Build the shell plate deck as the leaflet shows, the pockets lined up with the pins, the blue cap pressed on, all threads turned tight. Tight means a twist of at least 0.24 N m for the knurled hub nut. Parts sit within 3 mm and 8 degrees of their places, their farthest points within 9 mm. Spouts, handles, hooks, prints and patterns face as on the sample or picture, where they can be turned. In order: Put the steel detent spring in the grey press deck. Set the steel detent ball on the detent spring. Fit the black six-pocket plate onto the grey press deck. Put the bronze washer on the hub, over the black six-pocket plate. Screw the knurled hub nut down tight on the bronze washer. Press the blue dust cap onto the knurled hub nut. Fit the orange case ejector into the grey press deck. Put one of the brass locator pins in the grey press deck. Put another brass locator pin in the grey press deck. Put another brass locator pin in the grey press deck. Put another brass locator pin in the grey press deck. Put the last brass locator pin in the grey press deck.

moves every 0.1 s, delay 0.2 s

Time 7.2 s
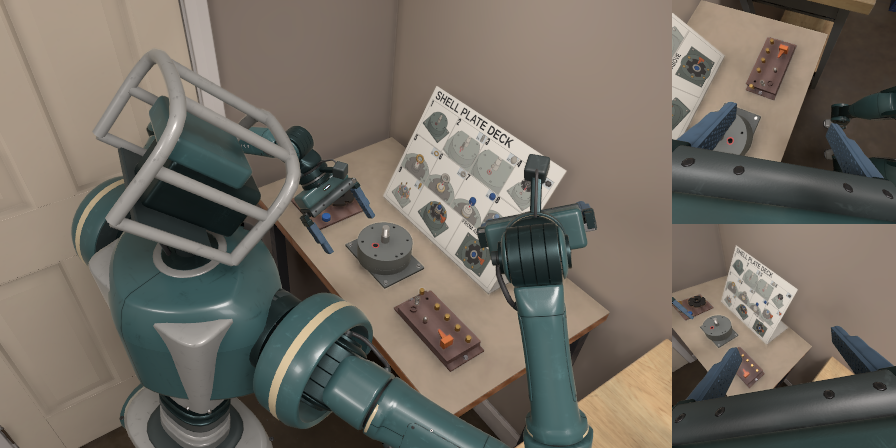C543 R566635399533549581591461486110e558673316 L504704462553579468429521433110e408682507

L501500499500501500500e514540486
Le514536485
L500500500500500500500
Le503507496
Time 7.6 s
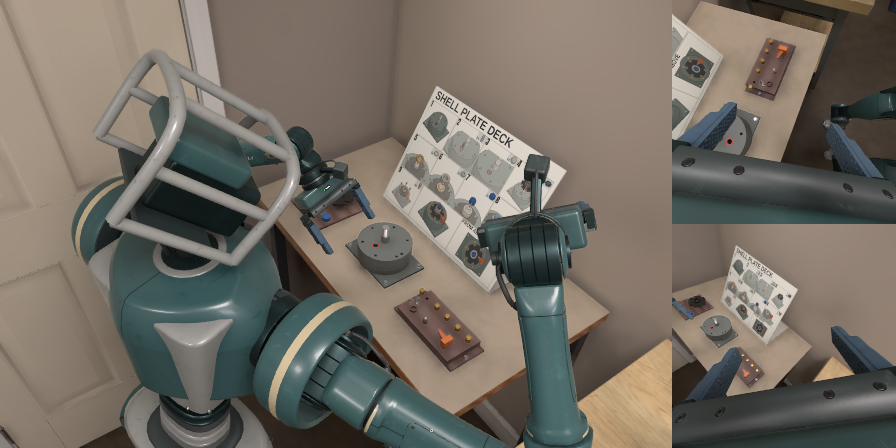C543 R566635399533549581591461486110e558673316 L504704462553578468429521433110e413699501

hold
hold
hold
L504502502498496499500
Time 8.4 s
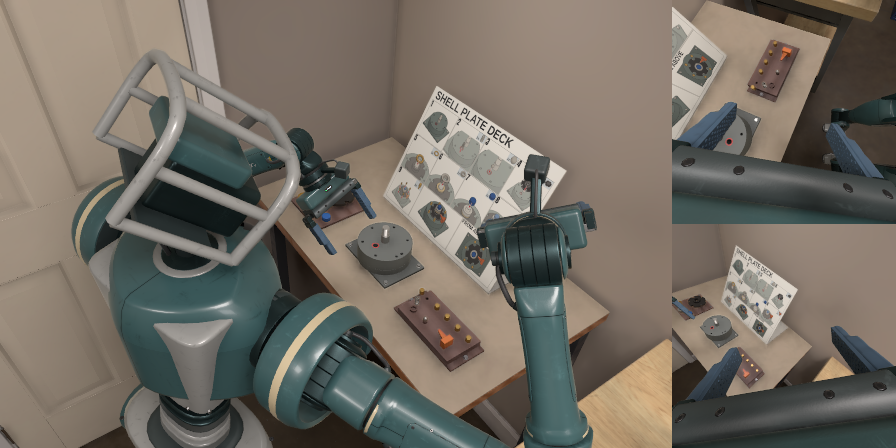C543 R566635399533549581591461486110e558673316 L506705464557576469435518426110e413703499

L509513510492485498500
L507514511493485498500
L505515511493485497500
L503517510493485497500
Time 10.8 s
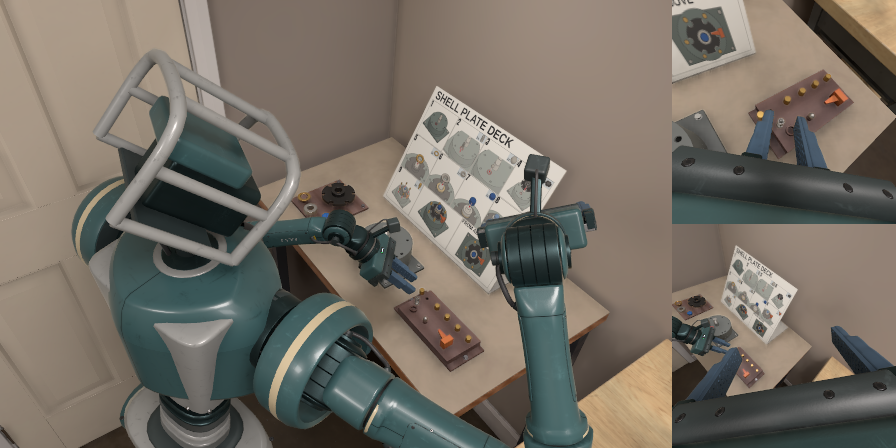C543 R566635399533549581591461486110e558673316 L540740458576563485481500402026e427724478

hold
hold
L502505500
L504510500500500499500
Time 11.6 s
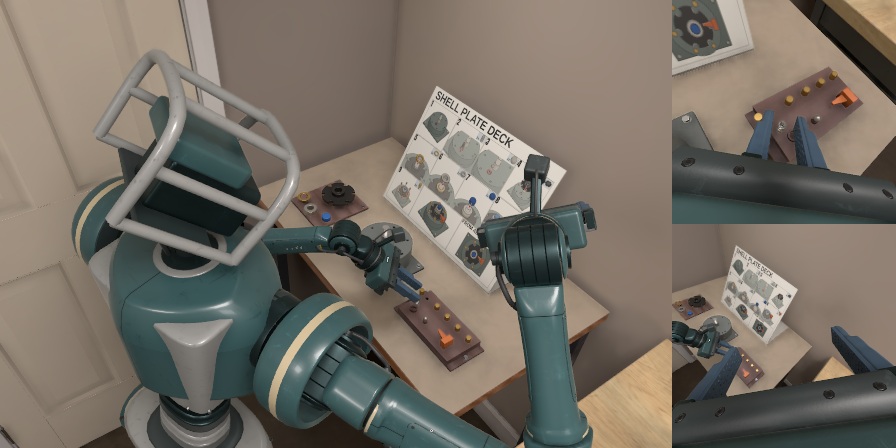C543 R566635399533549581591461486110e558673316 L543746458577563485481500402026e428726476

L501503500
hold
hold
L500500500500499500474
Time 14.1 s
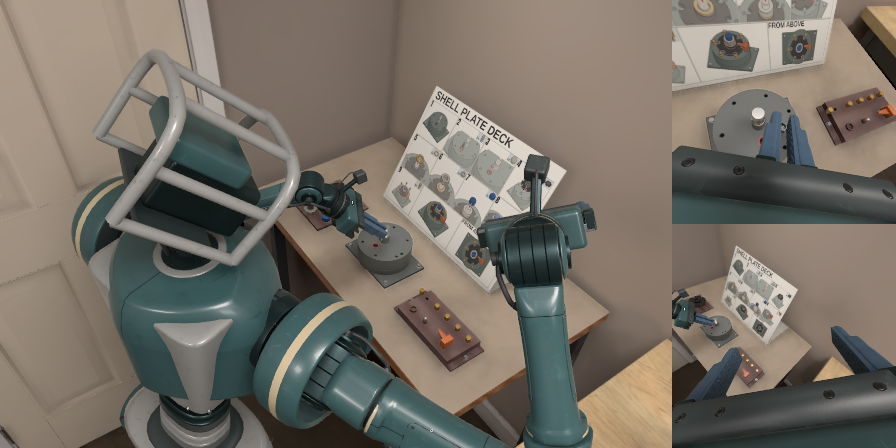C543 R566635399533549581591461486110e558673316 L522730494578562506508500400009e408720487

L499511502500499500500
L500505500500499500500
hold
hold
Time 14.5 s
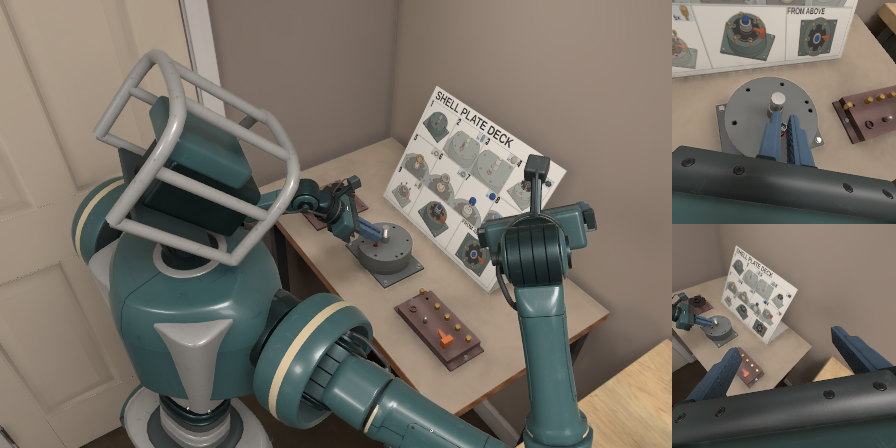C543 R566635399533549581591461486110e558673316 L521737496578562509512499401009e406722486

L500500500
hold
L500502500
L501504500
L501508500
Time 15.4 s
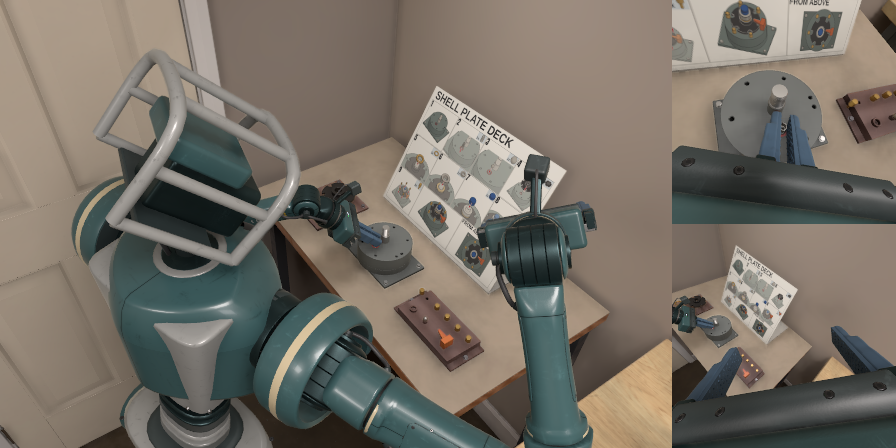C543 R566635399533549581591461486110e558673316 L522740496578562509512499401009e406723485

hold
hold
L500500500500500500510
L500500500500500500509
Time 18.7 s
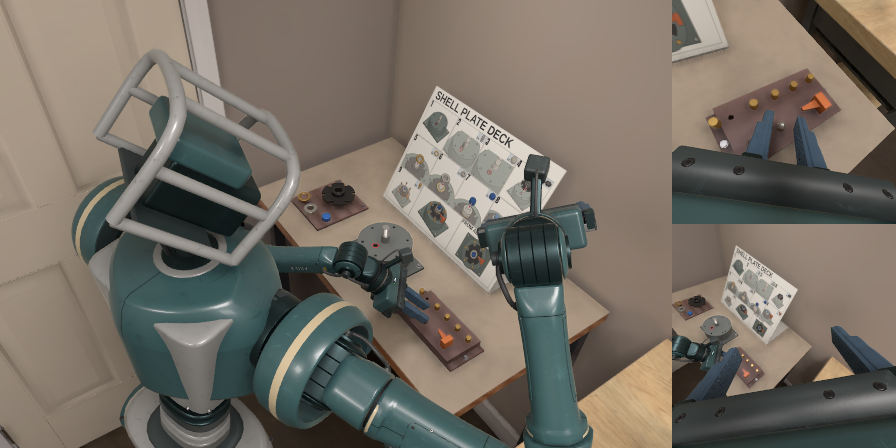C543 R566635399533549581591461486110e558673316 L546748445577563488485500401026e432729468

hold
hold
L500500500500500500474
hold
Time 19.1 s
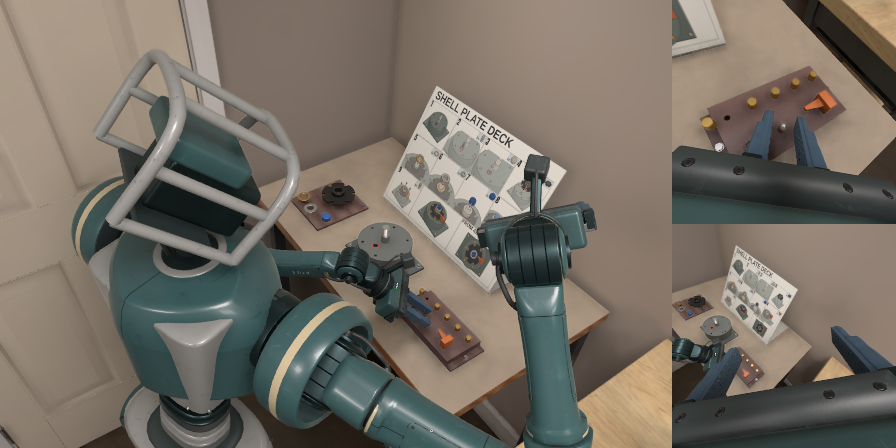C543 R566635399533549581591461486110e558673316 L547749445577562488484500401026e432729468

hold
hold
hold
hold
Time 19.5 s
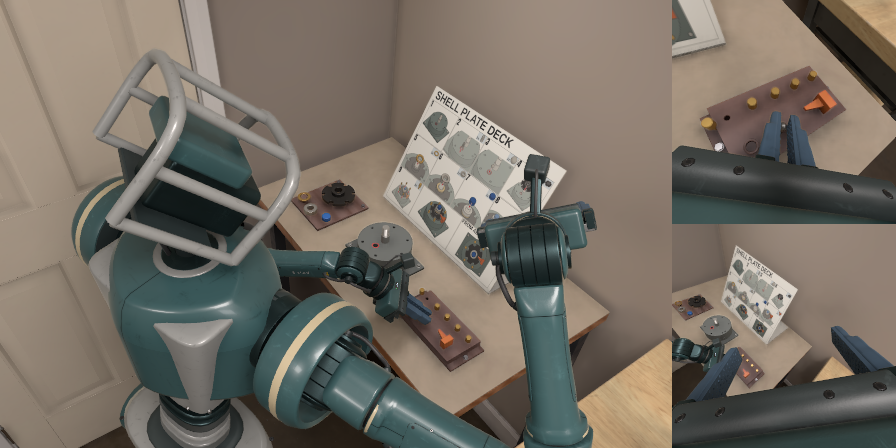C543 R566635399533549581591461486110e558673316 L547749445577562488484500401008e432729468

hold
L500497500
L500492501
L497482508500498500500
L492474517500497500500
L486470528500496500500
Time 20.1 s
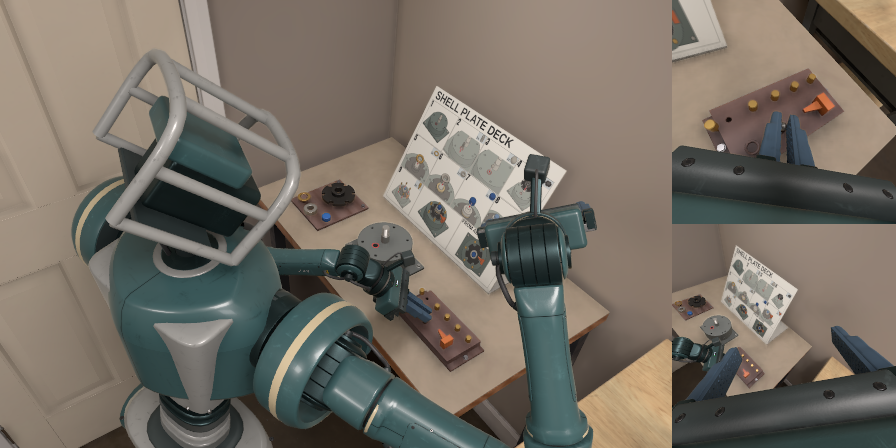C543 R566635399533549581591461486110e558673316 L546745446578562489486500401009e432729469

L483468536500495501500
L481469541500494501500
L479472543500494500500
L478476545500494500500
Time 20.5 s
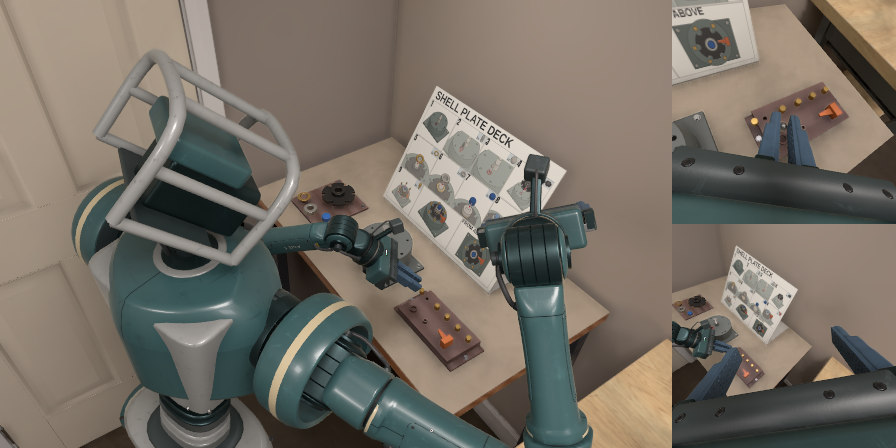C543 R566635399533549581591461486110e558673316 L539731460578562494493500400009e427724478

L478481546500494500500
L477489548500494500500
L477500548500494500500
L481516541500494500500
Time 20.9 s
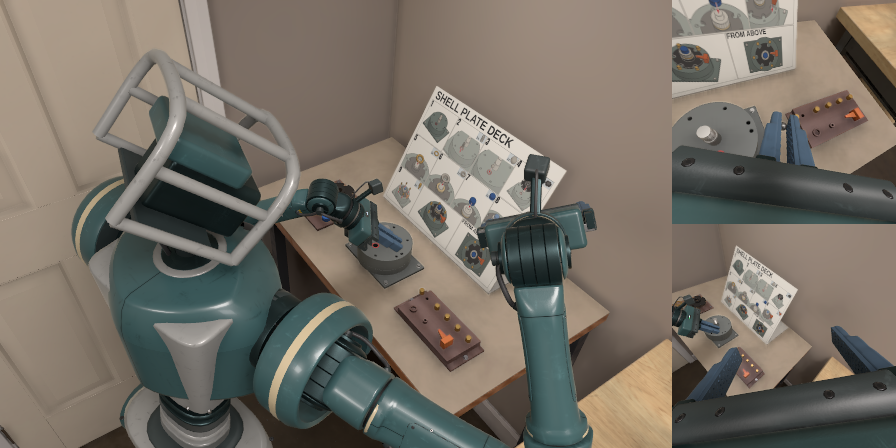C543 R566635399533549581591461486110e558673316 L529723481578562501502500400008e417720486

L485529531500495500500
L491532519500496500500
L495530510500496500500
L498522503
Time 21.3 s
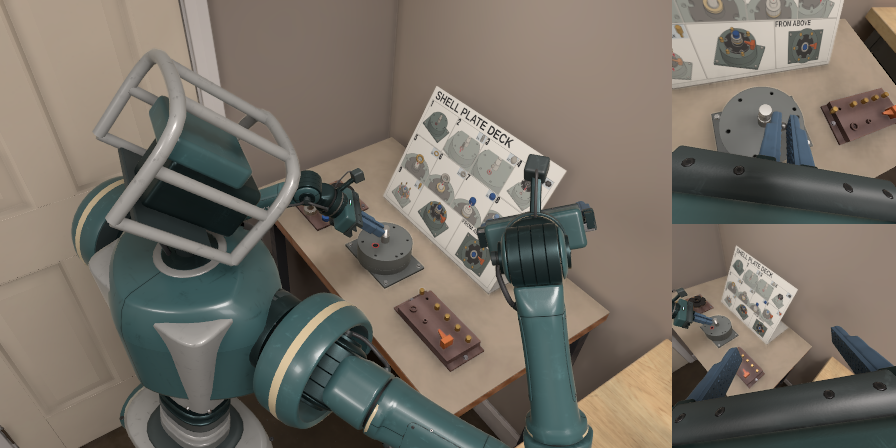C543 R566635399533549581591461486110e558673316 L522734495578562508510499401008e408721486

L500513501
L501506500500499500500
hold
hold
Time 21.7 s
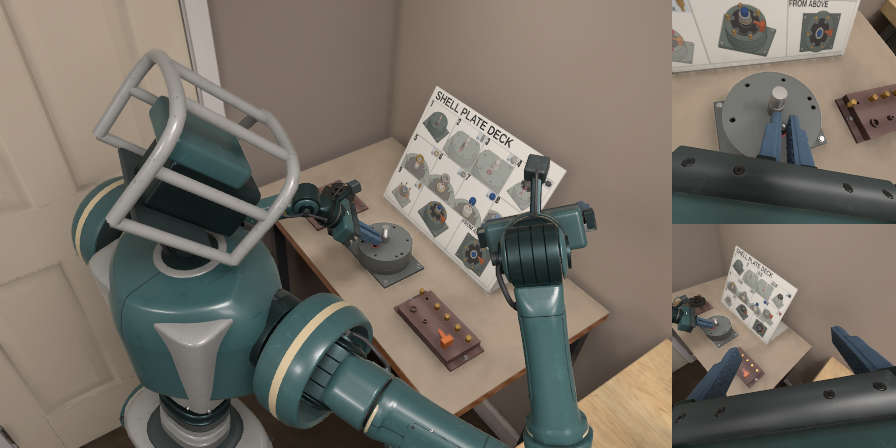C543 R566635399533549581591461486110e558673316 L522739496578562509512499401008e406723484

hold
L499502500
L499503500
L500504500
L500504500501500500510
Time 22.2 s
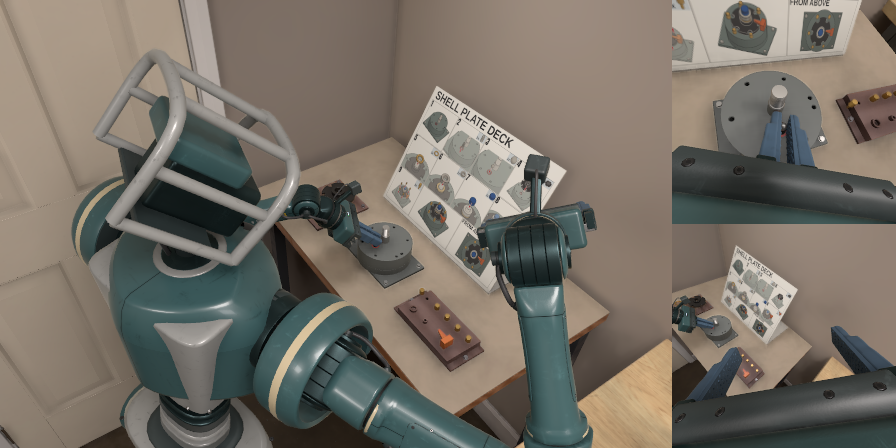C543 R566635399533549581591461486110e558673316 L521740496578562509512499401008e406724484

L500502500501500500509
hold
hold
hold
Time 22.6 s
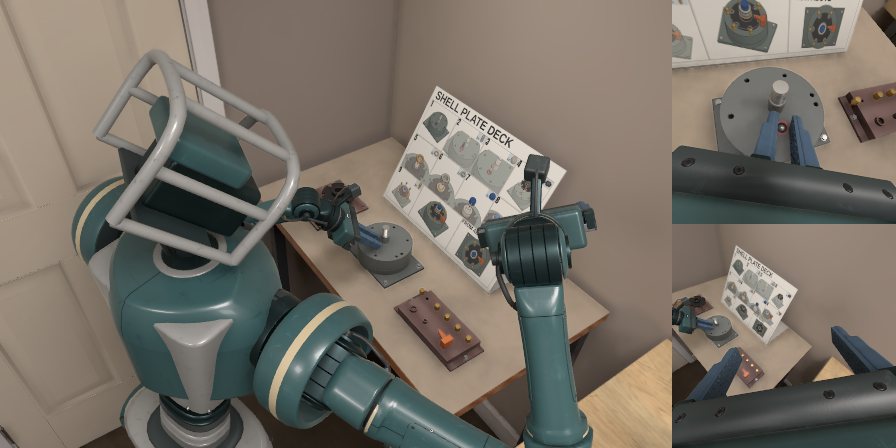C543 R566635399533549581591461486110e558673316 L521741496578562510512500401017e406724484

hold
L498496500
L495491501500500500536
L491488508500499500500
L487489517499498499500
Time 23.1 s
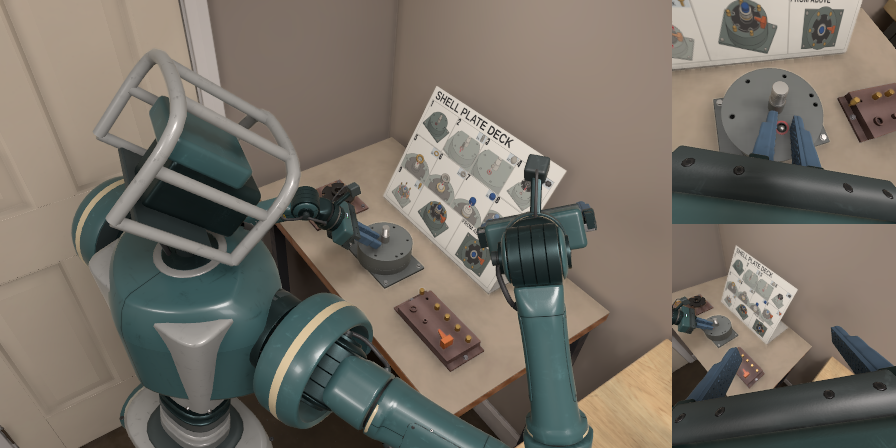C543 R566635399533549581591461486110e558673316 L520739496578562510512500401019e405724484

L482491529500498499500
L479494538500497500500
L479496544500497500500
L479498545500497499500
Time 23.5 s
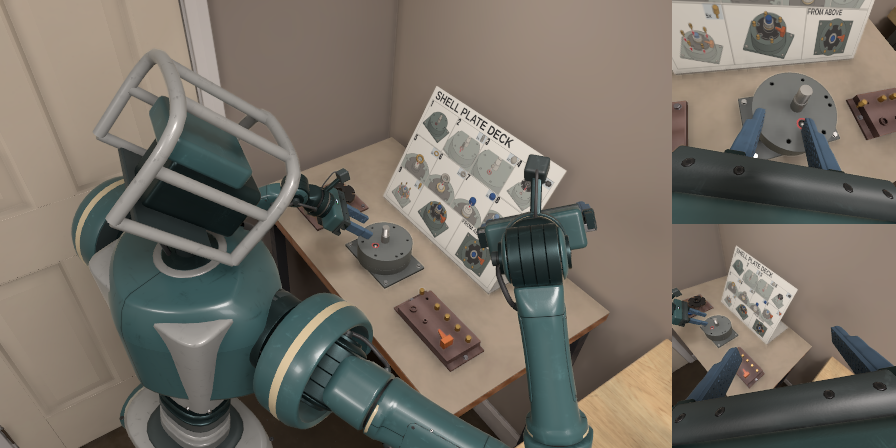C543 R566635399533549581591461486110e558673316 L512735510578562513517500401053e398720488

L479500545500497499500
L480502545500497499500
L481503545500496500500
L482504545500496500500
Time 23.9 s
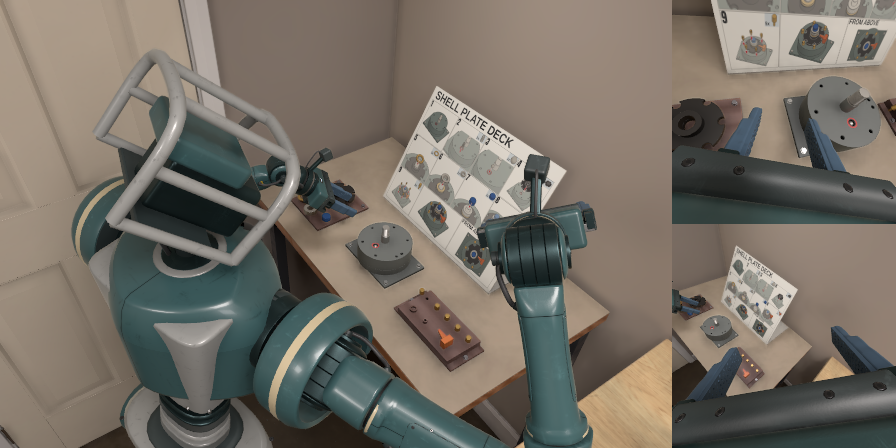C543 R566635399533549581591461486110e558673316 L504735527578561516520500402053e392715491

L484506542500497500500
L486507538501497499500
L490508530
L494508523500498500500
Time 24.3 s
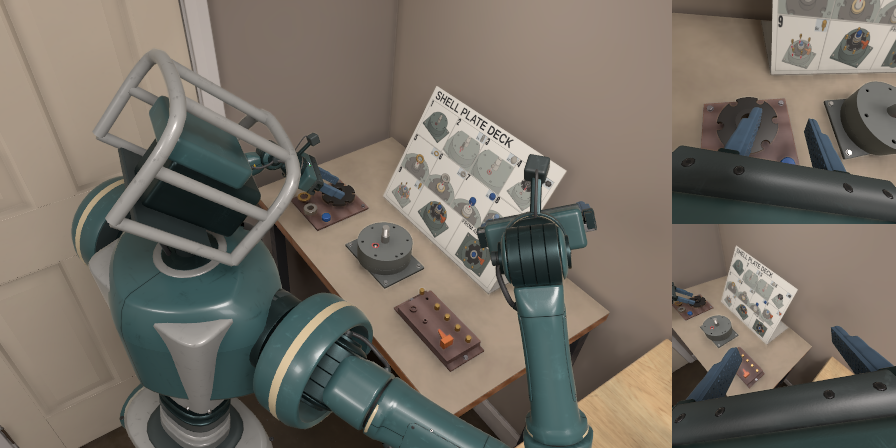C543 R566635399533549581591461486110e558673316 L497737546577560520525500403053e392712493

L498508514
L500507507
hold
L500501501
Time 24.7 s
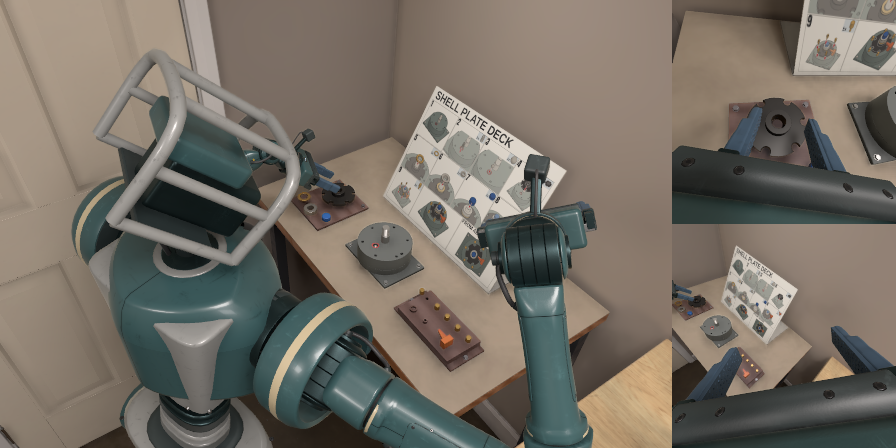C543 R566635399533549581591461486110e558673316 L495741553577560521527500404053e395712494

hold
L500500500
L501501500
L503505501
L505510501
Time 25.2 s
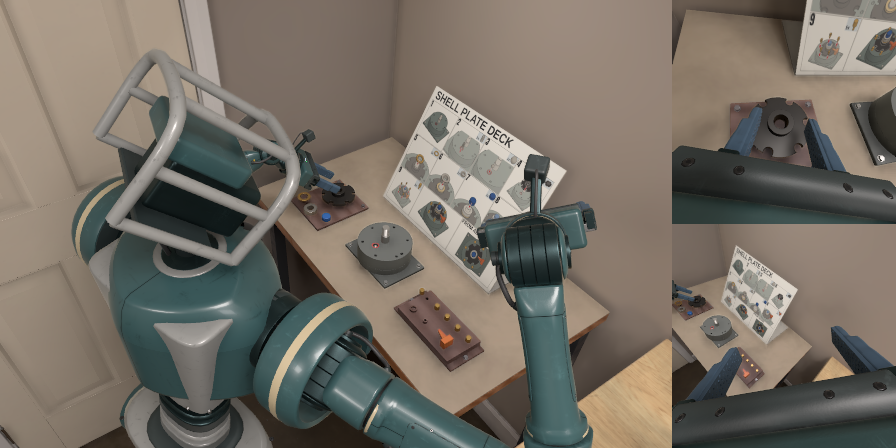C543 R566635399533549581591461486110e558673316 L495741553577560521527500404053e395712494

L507513502
L508514502
L506511502
L503507501
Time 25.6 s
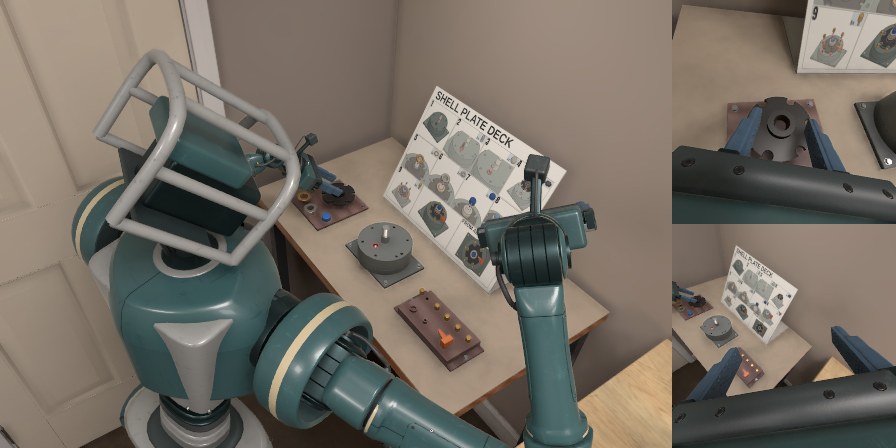C543 R566635399533549581591461486110e558673316 L498746554577560521527500404053e399713493

L501503501
hold
hold
L500500500500499500460
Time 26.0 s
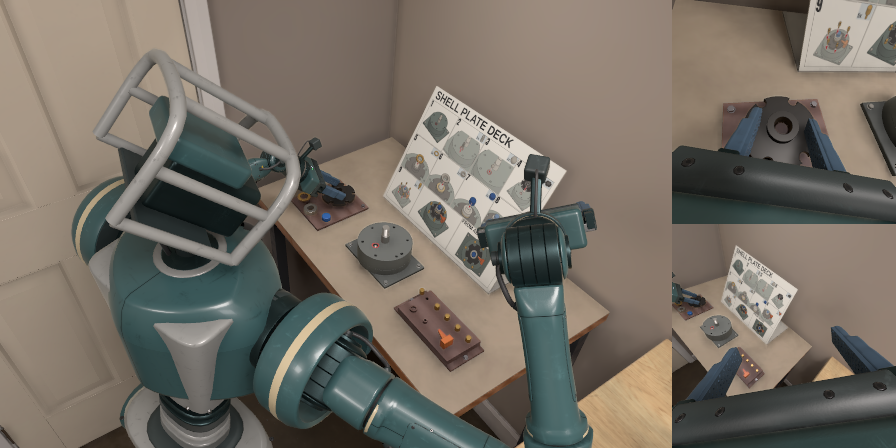C543 R566635399533549581591461486110e558673316 L499748555577560521527500404053e400713493

L500500500500500500460
L500500500500500500460
L500500500500500500460
L500500500500500500490
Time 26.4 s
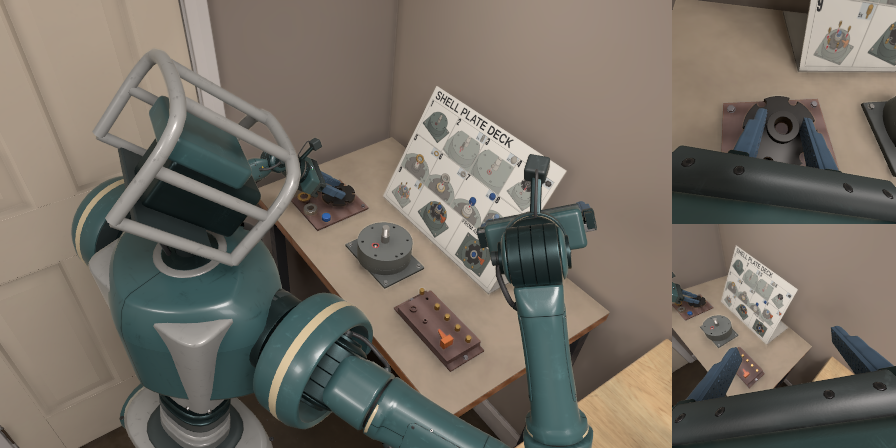C543 R566635399533549581591461486110e558673316 L499748555577560522527500404037e400713493

L500500500500500500490
L500498500500500500490
L500492500
L501485499
L504478492
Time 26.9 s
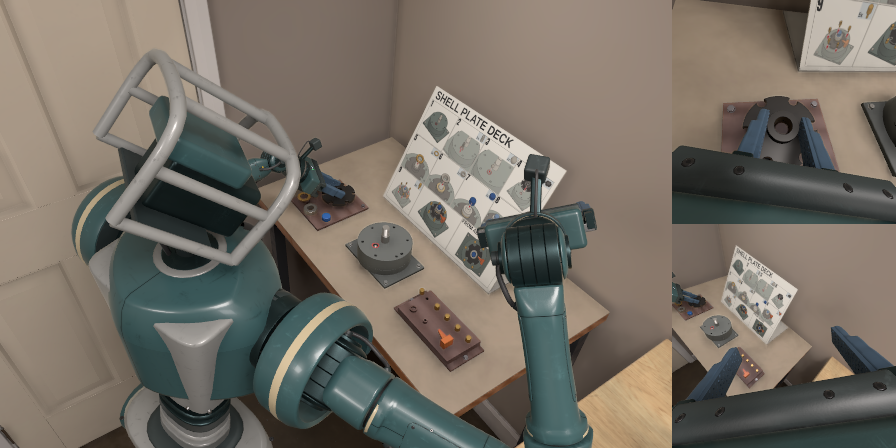C543 R566635399533549581591461486110e558673316 L499748555576561521527500404037e400713493

L508475482e495500500
L515474472
L519476464
L521478460
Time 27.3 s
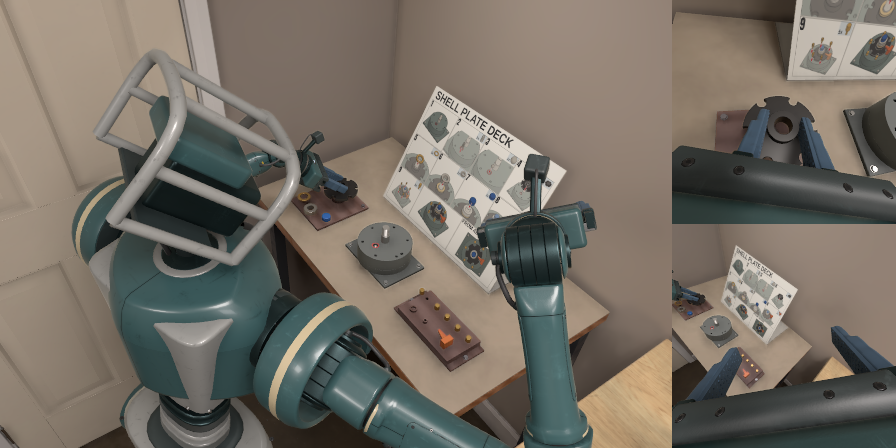C543 R566635399533549581591461486110e558673316 L503738547577561522527500404037e398713494

L521479458
L522481457
L522482458
L523484457
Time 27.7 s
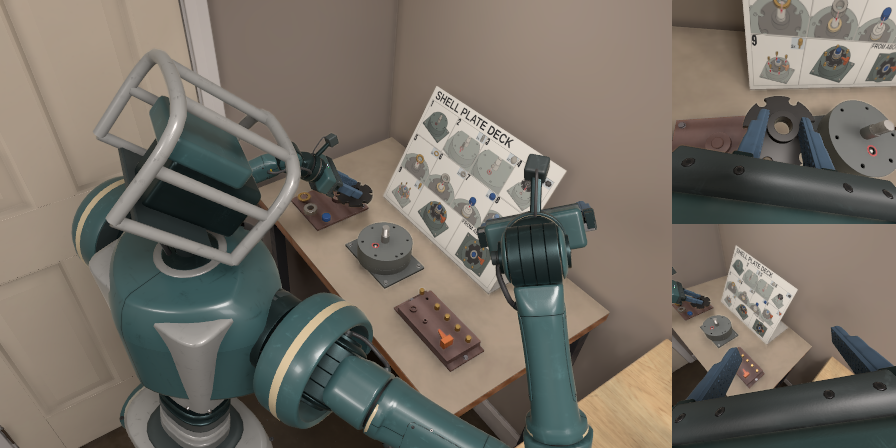C543 R566635399533549581591461486110e558673316 L512729529577561521527500404037e401714493

L522486457
L521490459
L520493462
L516498469
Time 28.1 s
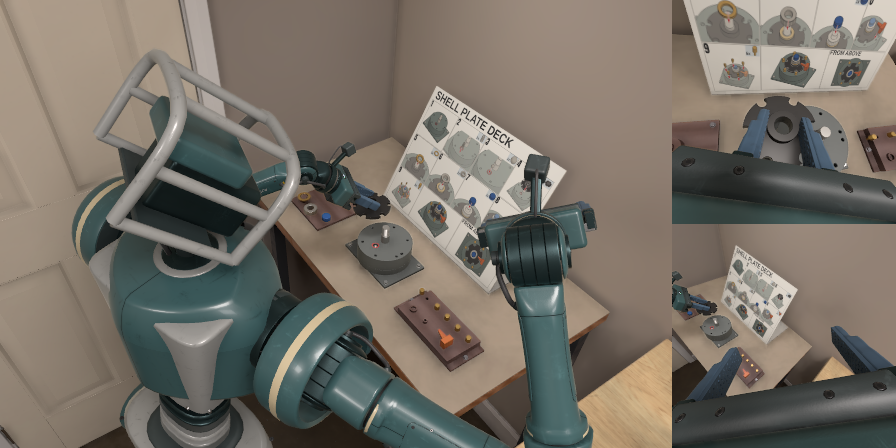C543 R566635399533549581591461486110e558673316 L523724509577560521527499404037e409717490

L512503477
L507507486
L503507493
hold
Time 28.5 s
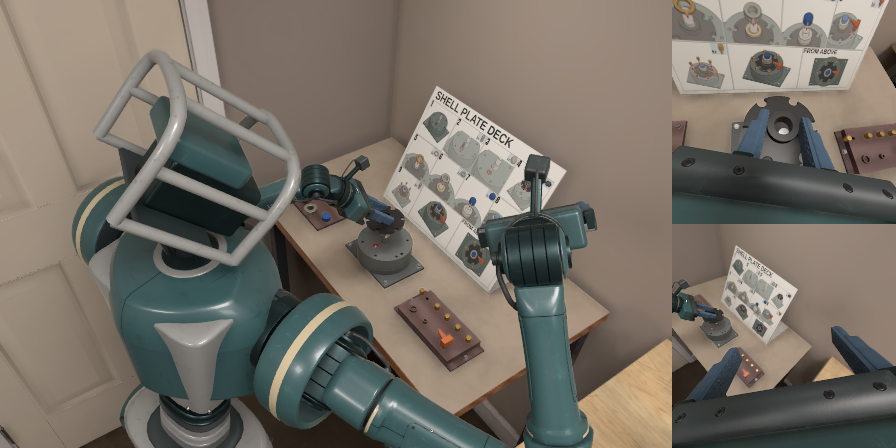C543 R566635399533549581591461486110e558673316 L527725500577560521527499404037e415720487

hold
hold
hold
L500501500501499500500
L500504500
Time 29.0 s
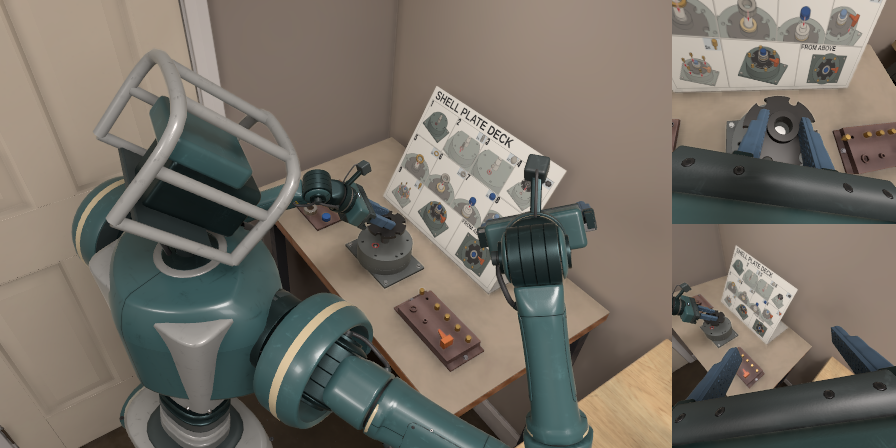C543 R566635399533549581591461486110e558673316 L527726500577560521527499404037e415720486

L500508500
L499510500
L499511500
L499511499
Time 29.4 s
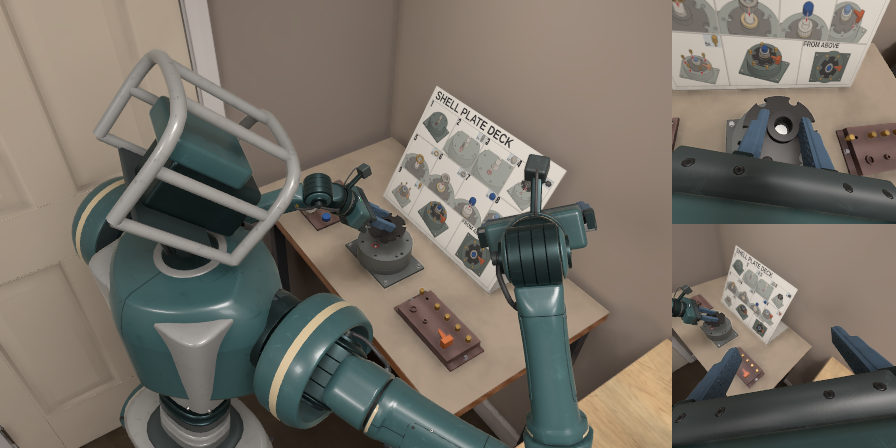C543 R566635399533549581591461486110e558673316 L528730500577560522528500404037e414721485

L500511499
L500511500
L500511500
L500511500
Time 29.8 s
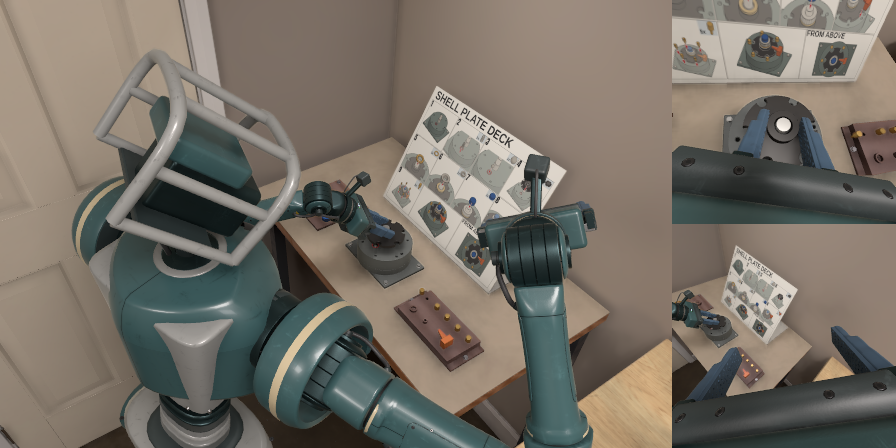C543 R566635399533549581591461486110e558673316 L528735500577560522528500404037e413723484

L500507500
L500506500
L500504500
hold
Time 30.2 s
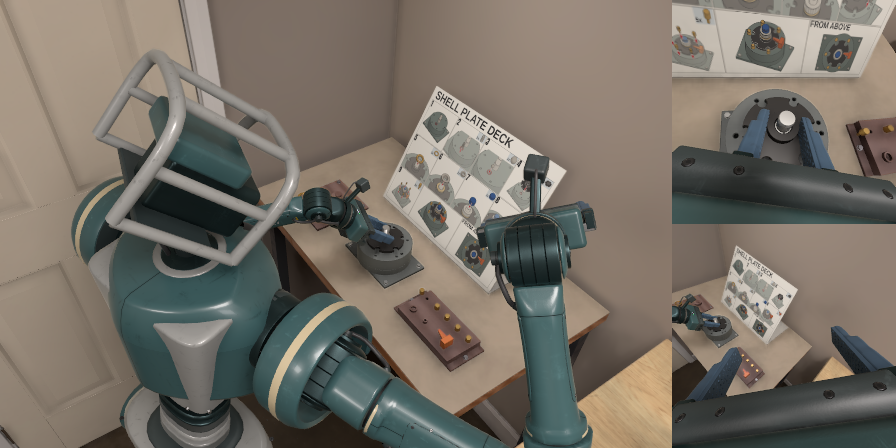C543 R566635399533549581591461486110e558673316 L527739500577560522528500404037e412724483

hold
L500501500500500501510
L500501500500500500508
hold
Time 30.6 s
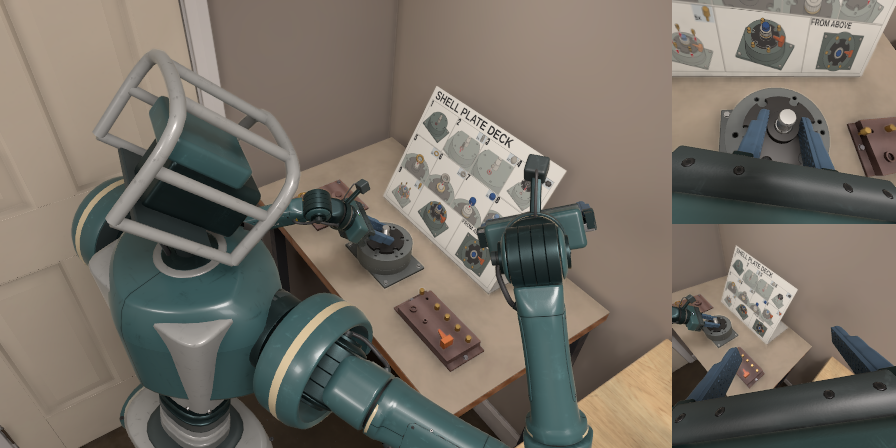C543 R566635399533549581591461486110e558673316 L527739500577560522528500404037e412724483

L500501500
L498497500
L495490499
L487483503500498501507
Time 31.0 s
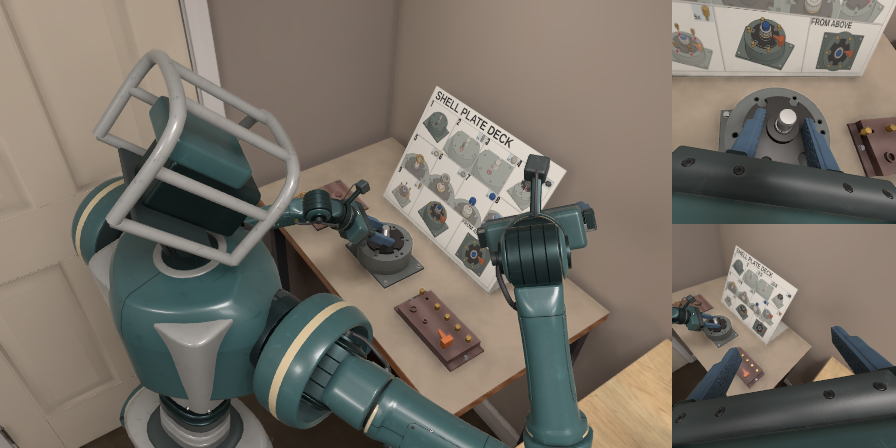C543 R566635399533549581591461486110e558673316 L527739500577560522528500404045e412724483

L477479510500495501500
L468482519500492500500
L461490529499490500500
L458497536499490500500
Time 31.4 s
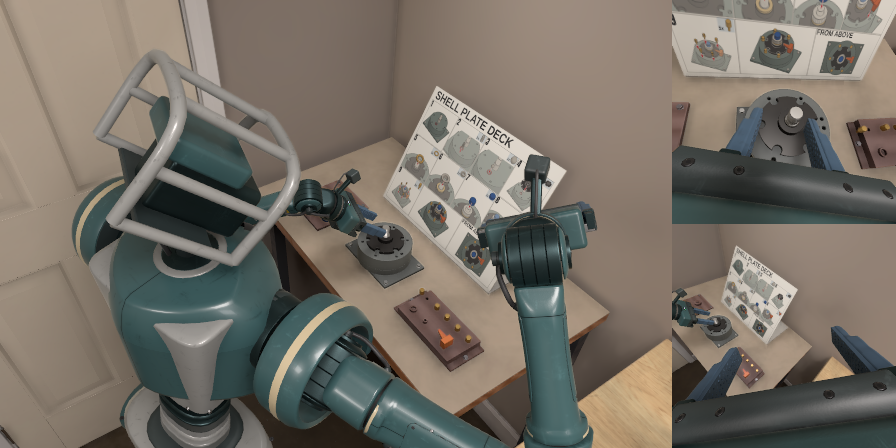C543 R566635399533549581591461486110e558673316 L518731504575560528534500406052e406722485

L459503539500490500500
L460506540500489500500
L460509540500489501500
L461511540500489501500
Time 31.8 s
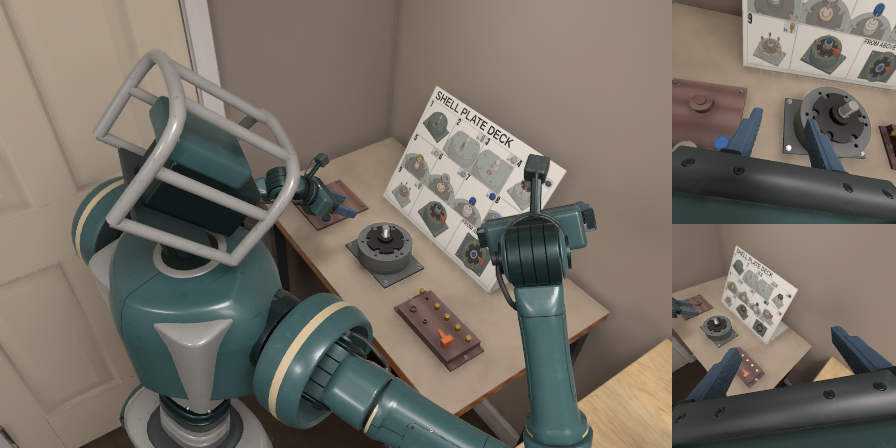C543 R566635399533549581591461486110e558673316 L499731521570560538549499413052e390720486

L462513541500489500500
L463514540500489500500
L466515538500490500500
L471515534500491500500
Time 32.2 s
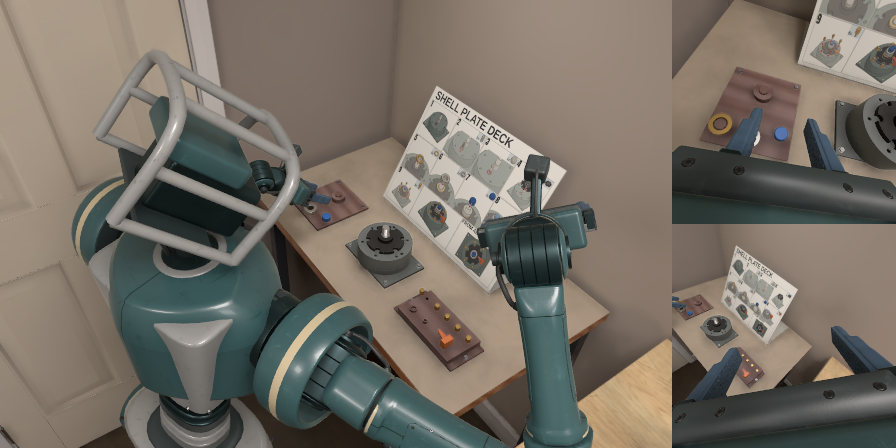C543 R566635399533549581591461486110e558673316 L483737538562561549562499422052e379717485

L478515528500493501500
L486513520500495501500
L493511512500496500500
L498507505
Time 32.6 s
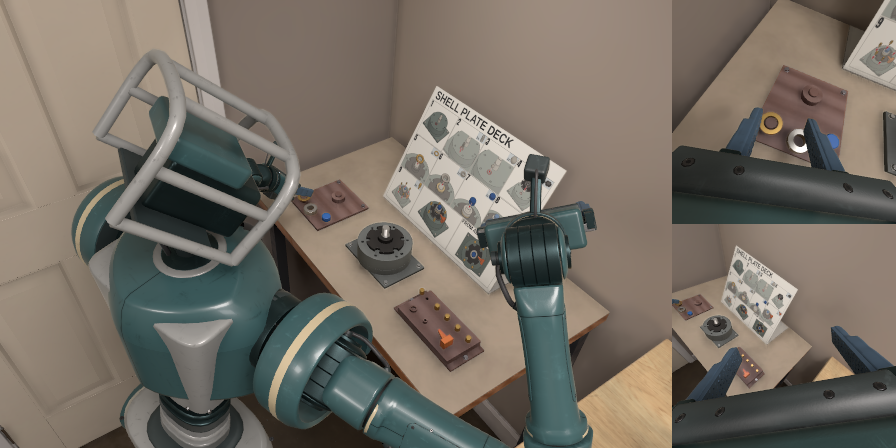C543 R566635399533549581591461486110e558673316 L473743551556561555570499429052e376716484

hold
hold
hold
L502505501
L505510503
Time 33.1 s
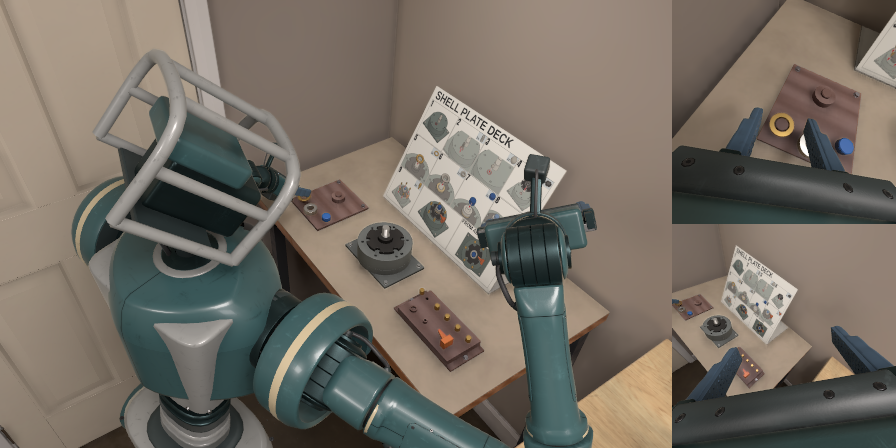C543 R566635399533549581591461486110e558673316 L472745552556561556572499430052e376717484

L506514504
L505514504
L504511503
L502506503
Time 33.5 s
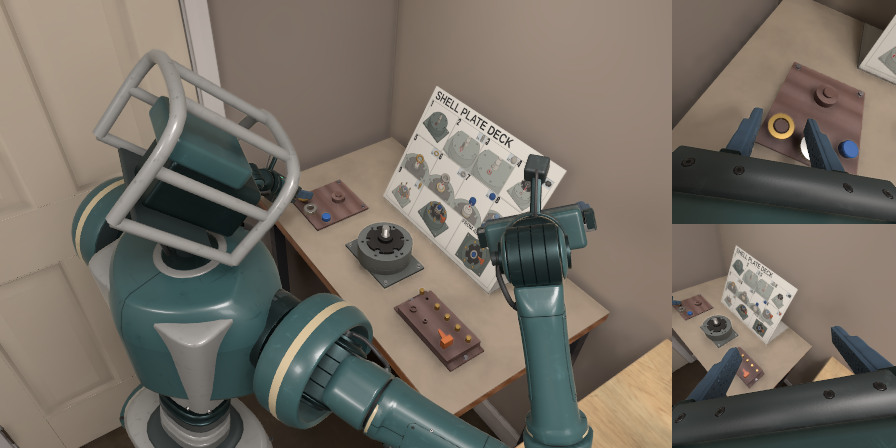C543 R566635399533549581591461486110e558673316 L474749553556561556572499430052e380719483

L501503501
hold
hold
L500500500500500500460
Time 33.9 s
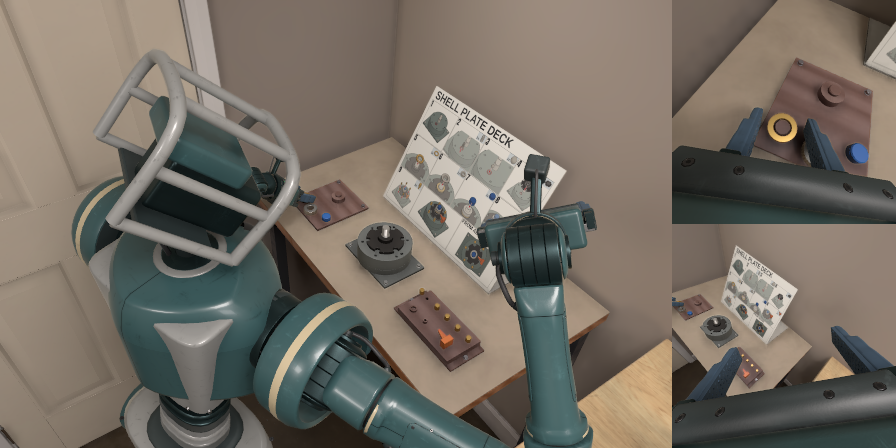C543 R566635399533549581591461486110e558673316 L475752554556561556572499430052e381720483

L500500500500500500460
L500500500500500500460
L500500500500500500460
hold
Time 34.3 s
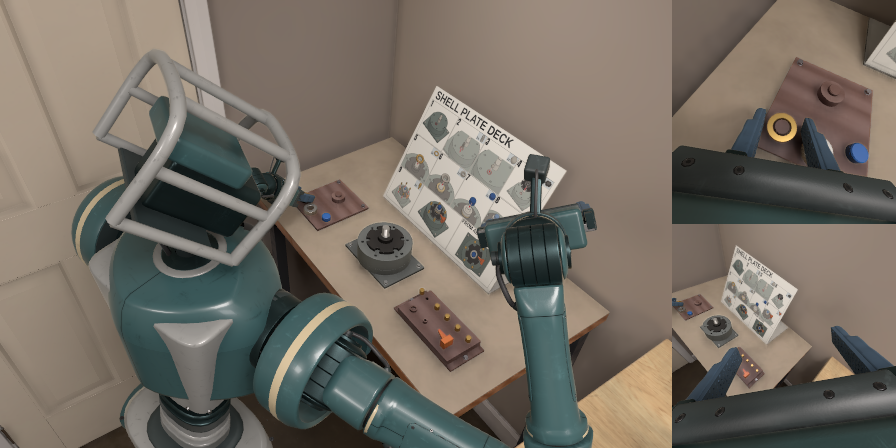C543 R566635399533549581591461486110e558673316 L475752554556561556572499430035e381720483

hold
L500499500
L500494500
L501489499
L507484493500503500500
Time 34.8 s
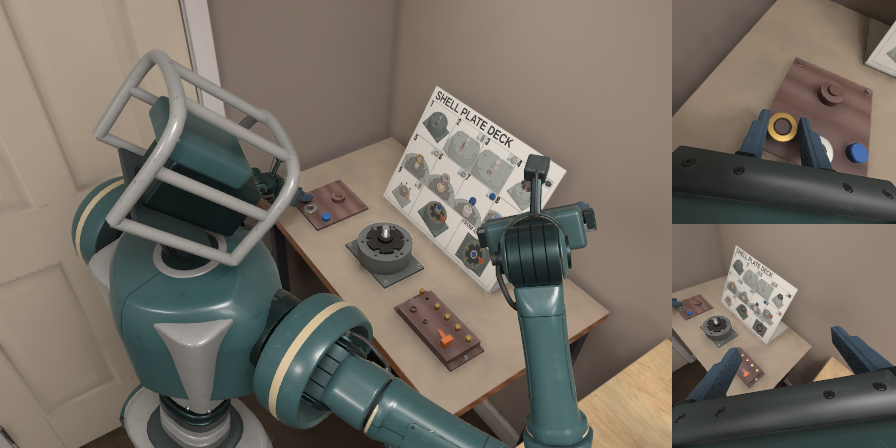C543 R566635399533549581591461486110e558673316 L475752554556561556572499430034e381719483

L515480485500506500500
L523479477500507501500
L530478470500509500500
L534479466500510500500
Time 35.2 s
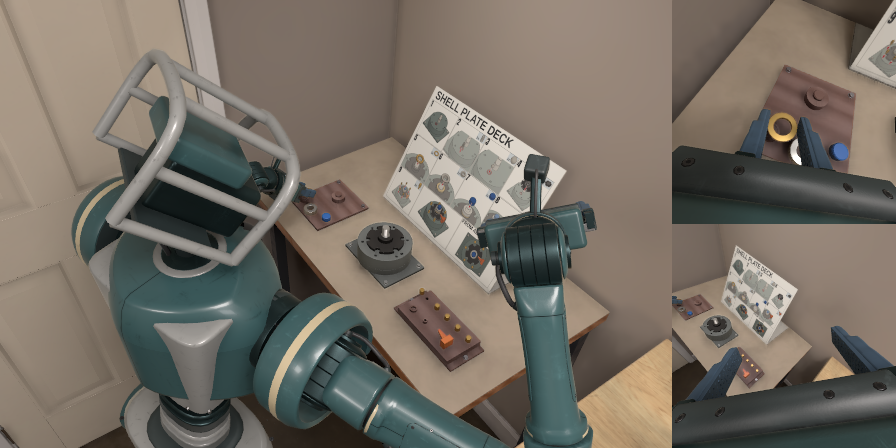C543 R566635399533549581591461486110e558673316 L479744550558561553568499426034e382718485

L534482465500510500500
L534483464500510500500
L535484464500510500500e521500506
L535484464500510500500e524499505
